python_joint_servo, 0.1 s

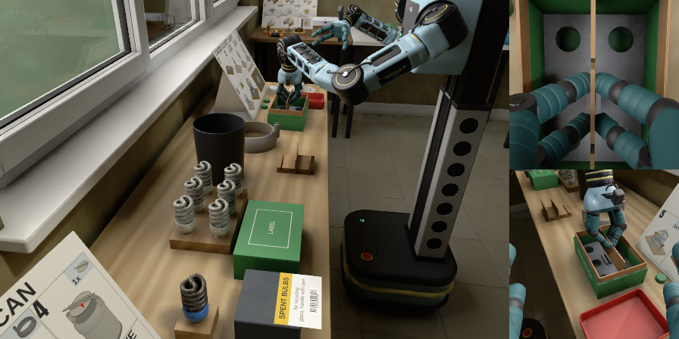R joints -29 35 41 132 -66 77 -147, 356 -246 1019, 40 86 -30, 91 -43 0, 112, tips 19 -66 131, 19 66 131, -19 66 131, -19 -66 131. L joints 52 12 -57 81 61 -87 51, 490 -36 853, -1 -34 -94, -100 6 -1, 0, tips 19 6 130, 19 -8 130, -19 -7 131, -19 6 131. Torso joints 677. Base. Camera 402 1391 1373, 13 -85 -51, -99 -15 0
right.servo_j([-0.514, 0.619, 0.707, 2.301, -1.149, 1.345, -2.565])
right.gripper.move(0.112)
right.move_thumb(0.019, -0.066, 0.131)
right.move_index(0.019, 0.066, 0.131)
right.move_middle(-0.019, 0.066, 0.131)
right.move_ring(-0.019, -0.066, 0.131)
left.servo_j([0.915, 0.206, -1.002, 1.417, 1.070, -1.522, 0.888])
left.gripper.move(0.000)
left.move_thumb(0.019, 0.006, 0.130)
left.move_index(0.019, -0.008, 0.130)
left.move_middle(-0.019, -0.007, 0.131)
left.move_ring(-0.019, 0.006, 0.131)
torso.move(0.677)
base.move(0.000, 0.000, 0.000)

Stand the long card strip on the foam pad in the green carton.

left.servo_j([0.905, 0.205, -1.008, 1.407, 1.062, -1.507, 0.879])
left.move_thumb(0.019, -0.008, 0.123)
left.move_index(0.019, 0.014, 0.118)
left.move_middle(-0.019, 0.015, 0.118)
left.move_ring(-0.019, -0.016, 0.117)
